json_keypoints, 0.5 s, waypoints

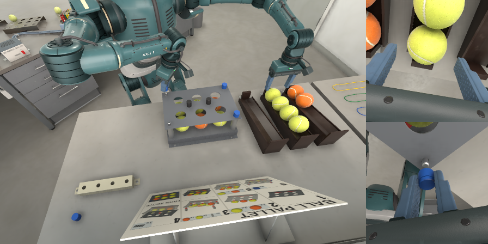R 275 -74 159, -25 -17 -95, 54 -84 1, 21. L 521 349 102, 0 0 -100, -45 -89 1, 79. Base. Camera 791 -307 626, -53 31 -79, 57 82 -6
{"right": {"points": [304.9, -53.5, 273.6, 264.4, -56.6, 158.9, 286.4, -90.6, 159.2]}, "left": {"points": [521.2, 349.8, 222.2, 498.4, 304.9, 102.5, 543.6, 393.5, 102.0]}, "base": [0.0, 0.0, 0.000]}

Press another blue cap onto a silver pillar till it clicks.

{"right": {"points": [304.7, -54.6, 259.0, 270.4, -65.4, 144.1, 281.6, -82.7, 144.2]}, "left": {"points": [521.3, 349.8, 222.3, 498.5, 304.8, 102.6, 543.7, 393.5, 102.0]}, "base": [-0.1, 0.1, 0.000]}
